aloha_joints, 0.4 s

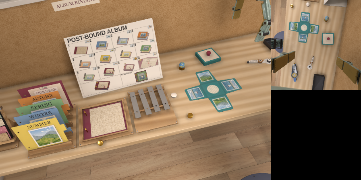R joints 88 33 119 0 29 -88, 49 -655 207, 0 0 -100, 0 -100 0, 176. Torso joints 194. Base. Camera 634 46 778, -5 -65 -76, -98 19 -11
[1.542, 0.573, 2.068, 0.000, 0.501, -1.542, 1.00, 0.194, 0.000, 0.000, 0.000]

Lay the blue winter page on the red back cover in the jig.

[1.542, 0.570, 2.068, 0.000, 0.503, -1.542, 1.00, 0.151, 0.000, 0.000, 0.000]
